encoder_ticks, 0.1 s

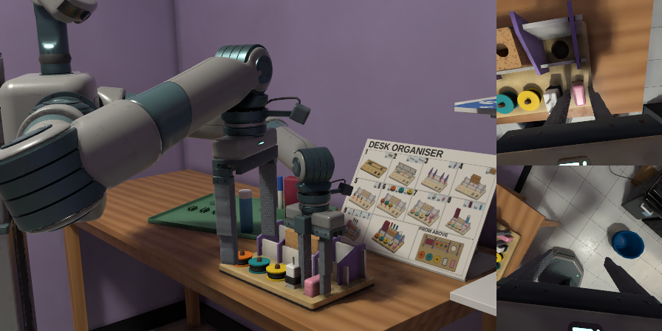R joints 88 92 -68 132 -76 105 -99, 349 -481 971, 0 0 -100, -63 -78 0, 128. L joints 82 -8 -97 76 84 -83 111, 550 -188 759, 0 0 -100, 45 -89 0, 44. Torso joints 609. Base. Camera 158 -1353 1269, 21 96 -20, 97 -22 -4
3054,3100,1279,3553,1183,3244,916,128,2985,1952,949,2908,3003,1108,3316,44,609,0,0,2048

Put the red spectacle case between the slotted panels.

3054,3100,1279,3553,1183,3243,916,128,2999,1955,958,2915,3013,1098,3318,44,609,0,0,2048
